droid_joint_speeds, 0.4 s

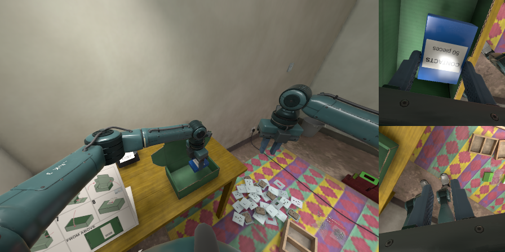R joints 83 51 -75 100 87 -100 54, 474 -248 1074, 0 0 -100, -10 -100 0, 26. L joints 74 10 -90 69 76 -80 7, 518 13 913, 2 -3 -100, -80 -60 0, 59. Torso joints 476. Base. Camera 117 8 1420, 81 8 -58, 10 -100 0

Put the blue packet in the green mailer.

[0.00, 0.00, 0.00, 0.00, 0.00, 0.00, 0.00, 0.77, -0.08, -0.23, -0.06, -0.41, 0.00, 0.14, -0.15, 0.49, 0.000, 0.000, 0.000, 0.000]
